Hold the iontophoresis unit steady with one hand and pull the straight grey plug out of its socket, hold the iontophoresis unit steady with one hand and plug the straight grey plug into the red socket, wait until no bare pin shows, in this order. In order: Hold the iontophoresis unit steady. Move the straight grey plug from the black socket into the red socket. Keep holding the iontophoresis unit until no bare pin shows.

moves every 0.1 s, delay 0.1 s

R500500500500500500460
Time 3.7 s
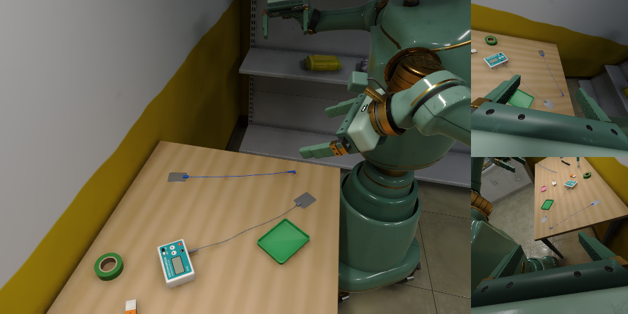C542 R541605504495557418404518519110e579624587 L544603379440561551553482583110e640603350

R497504496499502498460 L493506498499498499500
R492512490498506496460 L482515495498494496500
R487519484498509494460 L471523492498491494500
R484523481497511492460 L466528489497489493500
R483525479497512492479 L463531488497488493500
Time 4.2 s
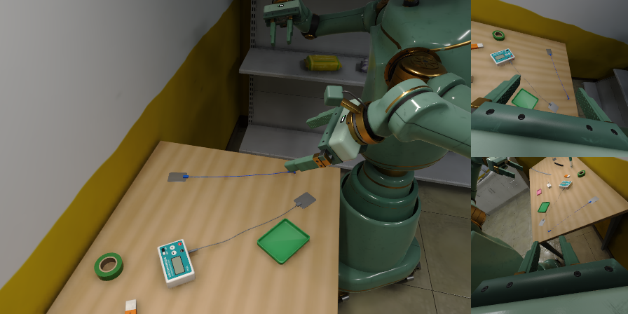C542 R536613498490555417409528530028e579630583 L532612376440568542541481589110e633599347

R483526479497512492500 L462531488496487493500e468491491
R482526479496513491500 L463531489496487493500e464494492
R482526480496513491500 L463531489496487493500
R483526480497513492500 L464531488496488493500
R483526479497513492500 L464531488496488493500
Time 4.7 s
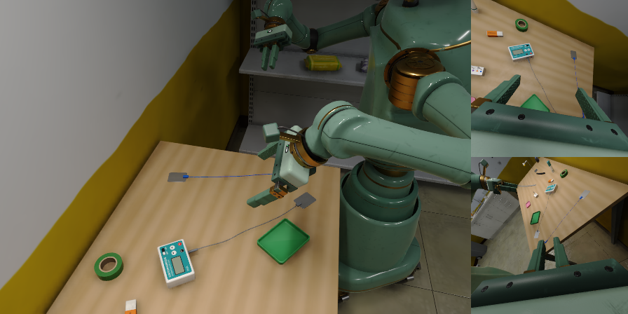C542 R527627487480553417422543546017e578639576 L513628370442577525519482597110e617595344

R482526479496512492500 L463531488496487493500
R482527479496512492500e503519475 L463531489496487492500
R482526480497513491500e504518474 L464531489496487492500
R483526480497513491500e503516475 L464530488496487493500
R483526480497513492500 L464530488496487493500
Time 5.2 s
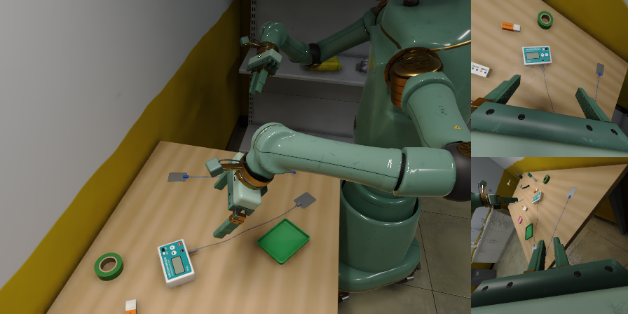C542 R516643475469551420445559559017e580650561 L490647363452587506491488599110e587599345

R483525482497512493500 L465529489496488493500
R485522484497511493500 L468527490496489494500
R487520485497510494500 L471524491496489494500
R489517487498508495500 L475520492497491495500
R491514489498507495500 L479517493497493496500
